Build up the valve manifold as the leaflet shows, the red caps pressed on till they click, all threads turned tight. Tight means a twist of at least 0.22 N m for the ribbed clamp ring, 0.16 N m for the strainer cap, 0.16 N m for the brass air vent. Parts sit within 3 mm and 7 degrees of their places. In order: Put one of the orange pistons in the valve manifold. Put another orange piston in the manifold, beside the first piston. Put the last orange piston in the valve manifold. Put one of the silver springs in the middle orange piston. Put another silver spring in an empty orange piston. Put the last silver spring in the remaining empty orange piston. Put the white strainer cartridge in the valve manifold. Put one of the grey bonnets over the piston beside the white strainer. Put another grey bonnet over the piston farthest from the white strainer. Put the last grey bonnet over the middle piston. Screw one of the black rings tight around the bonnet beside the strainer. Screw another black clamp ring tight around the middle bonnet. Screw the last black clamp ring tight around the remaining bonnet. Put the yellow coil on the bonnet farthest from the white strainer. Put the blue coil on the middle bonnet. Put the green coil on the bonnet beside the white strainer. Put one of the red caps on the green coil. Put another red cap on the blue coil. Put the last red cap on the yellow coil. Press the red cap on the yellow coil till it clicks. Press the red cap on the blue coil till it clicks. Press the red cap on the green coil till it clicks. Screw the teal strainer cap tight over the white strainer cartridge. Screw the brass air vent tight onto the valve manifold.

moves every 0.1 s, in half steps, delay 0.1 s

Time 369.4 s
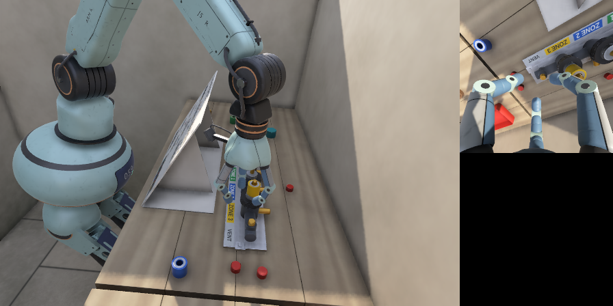C533 R513597358501600500587499549050t500467646i528516646m472517646e456488407

R436542444
R433546447
R432546450
R433546452
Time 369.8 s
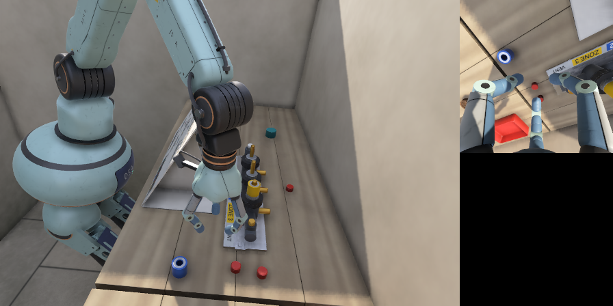C533 R499606346501600500587499549050t500467646i528516646m472517646e454489399

R437544456
R445542464
R462536476
R477528486
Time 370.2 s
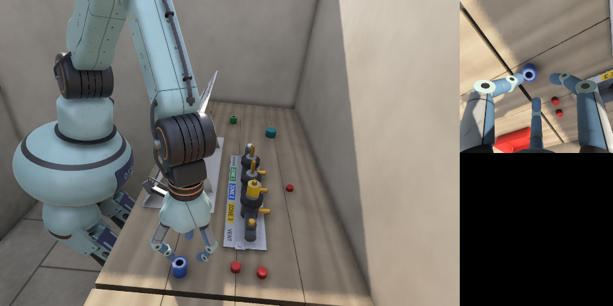C533 R486616337501600500587499549050t500467646i528516646m472517646e452492392

R491514493
hold
R500500500
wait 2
R500506500
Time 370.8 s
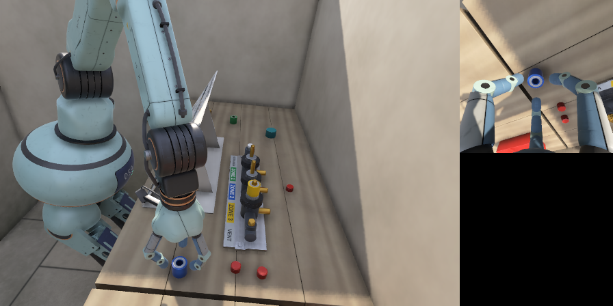C533 R484619336501600499587500549050t500467646i528516646m472517646e452494389

R500514500
R500524500
R500528500
R500524500
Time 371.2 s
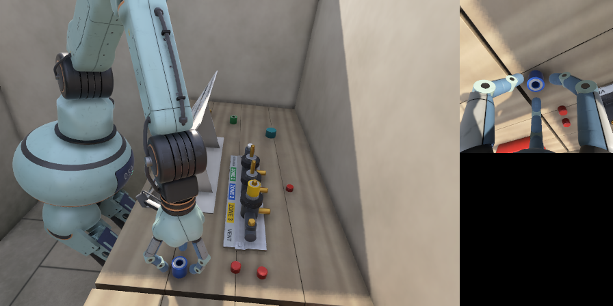C533 R484622336501600499587500549050t500467646i528516646m472517646e453495388

R500516500
R500508500
hold
hold
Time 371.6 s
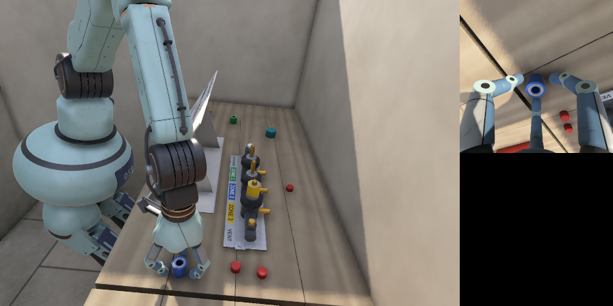C533 R484625336501600499587500549050t500467646i528516646m472517646e455497386

Rt500505500i496498500m504497500
Rt500511500i491495500m510494500
Rt500511500
Rt500501500i499499500m501499500
Rt500505498i493496497m507496497
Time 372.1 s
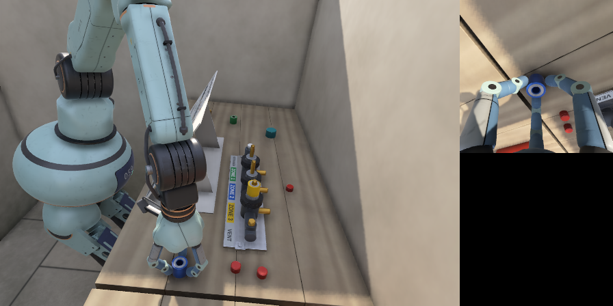C533 R484625336501600499587500549032t500477646i521512646m480512646e455497386

Rt500510496i487492494m513493494
Rt500516494i482489491m518490491
Rt500499501i500500501m500500501
Rt500504498i494497498m506497497
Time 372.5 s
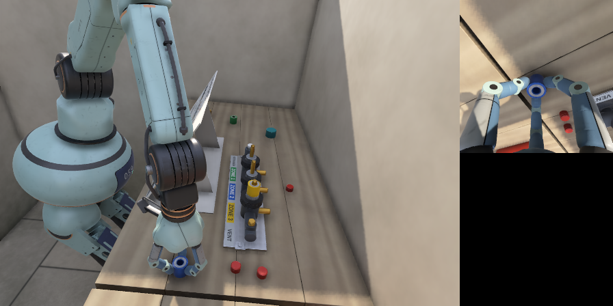C533 R484625336501600499587500549026t500479645i519511645m482510645e455497386

Rt500509496i488493494m513493494
R501498502t500512494i485492492m515491492
R503482507t500511495
R508464514i486492493m514492493
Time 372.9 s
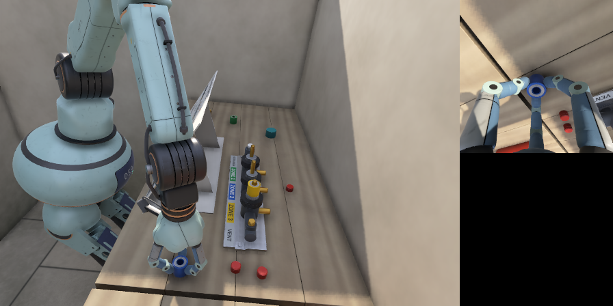C533 R484625336501600499587500549026t500479645i518511645m482510645e455497386

R518448527
R525436540
R533428549
R536424557
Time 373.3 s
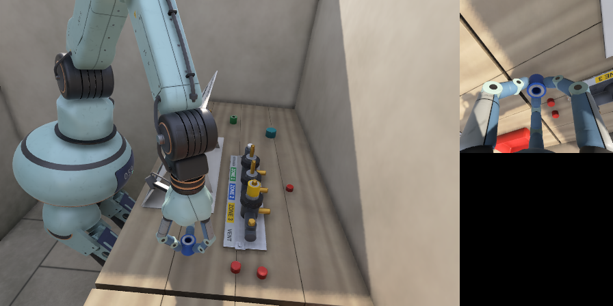C533 R488613343501600499587500549026t500479645i518511645m482510645e452491394

R537424559
R538426558503500501500
R539428560
R539432560
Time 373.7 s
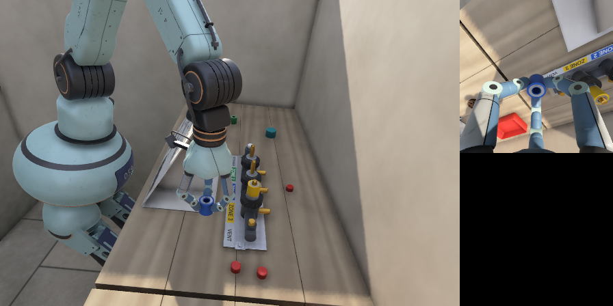C533 R496596356500600499587500549026t500479645i518511645m482510645e448483406

R537442559
R538454558
R538472558
R538486558
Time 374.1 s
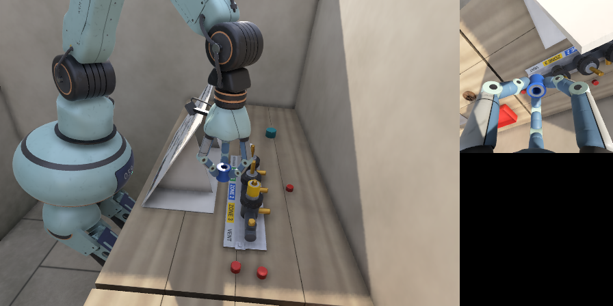C533 R505585369500600499587500549026t500479645i518511645m482510645e445479415

R537498559
R537506559
R539514560
R538518558
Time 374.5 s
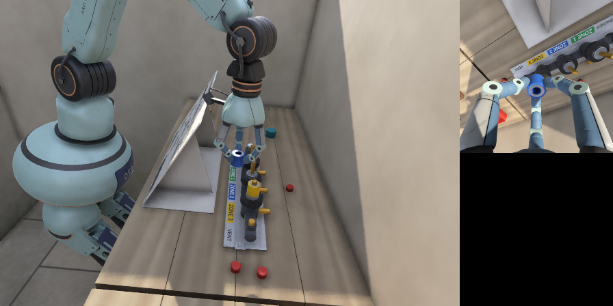C533 R513585382500600500587500549026t500479645i518511645m482510645e446479419

R537522559
R535524559
R532524554
R529520544
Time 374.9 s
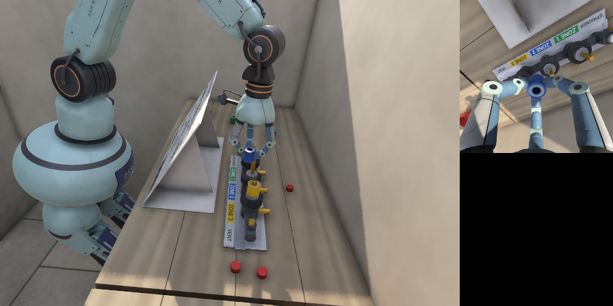C533 R521590394500600500587500549026t500479645i518511645m482510645e451481421

R521518530m515493493
R512516519
R506508509
hold
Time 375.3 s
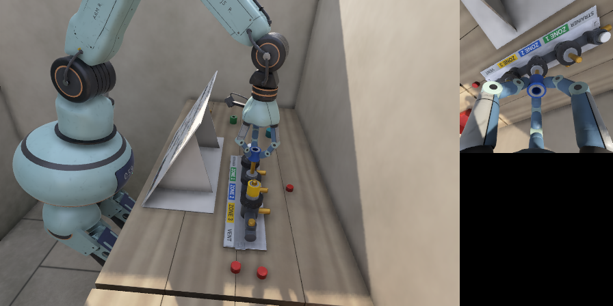C533 R525593400500600500587500549026t500479645i518511645m482510645e455483422

hold
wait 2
R500506500
R502512499
R502526499
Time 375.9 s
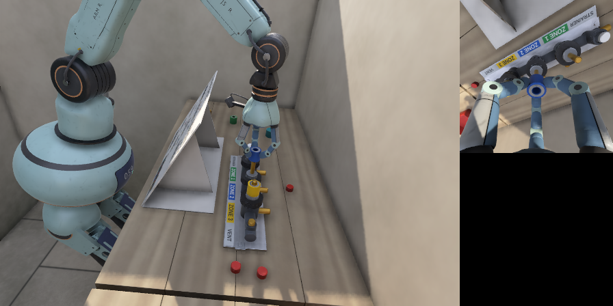C533 R525594400500600500587500549026t500479645i518511645m482510645e455483422

R500536500
R500542500
R500538500
R500526500
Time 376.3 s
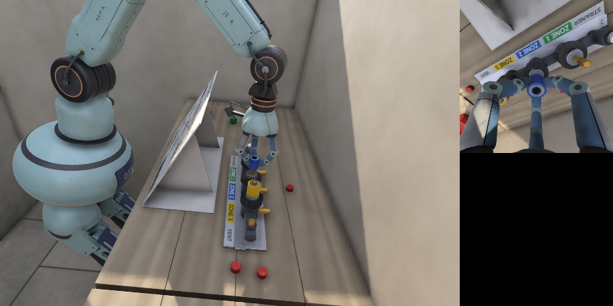C533 R525601400500600500587500549026t500479645i518511645m482510645e459486421

R500516500
R498508501
hold
hold
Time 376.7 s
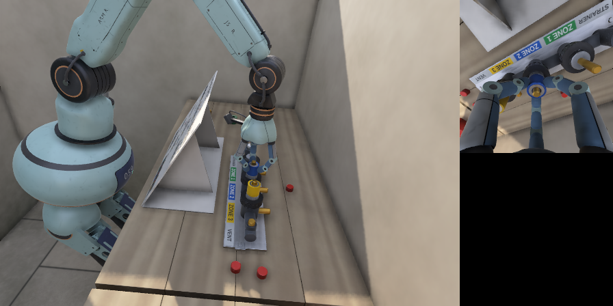C533 R525605400500600500587500549026t500479645i519511645m482510645e461487421

hold
Rt500505498i493495497m507496497
R502500499500498500500t500500501i499500500m501500500
R502498499t500498500i502501500m498501500
R500496500t500496500i503502500m496502500
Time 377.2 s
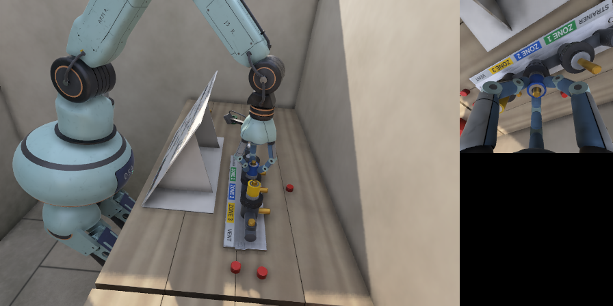C533 R525605400500600500587500549027t500478645i519511645m482510645e461487421

R499484503t500491500i507504500m492505500
R501468508500502500500t500490501i508505501m491505501
R504458526t500493501i506504501m493504501
R506456547
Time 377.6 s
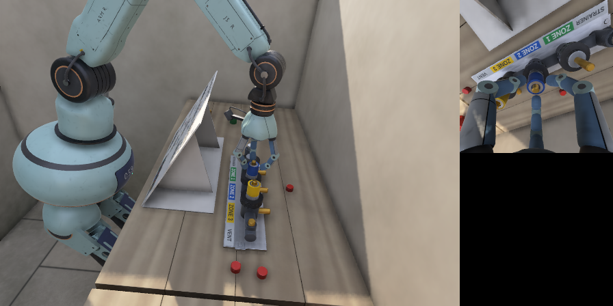C533 R525602401500600500587500549042t500471646i525514645m475514646e459486422

R505462571
R504472591
R502486602
R501498603
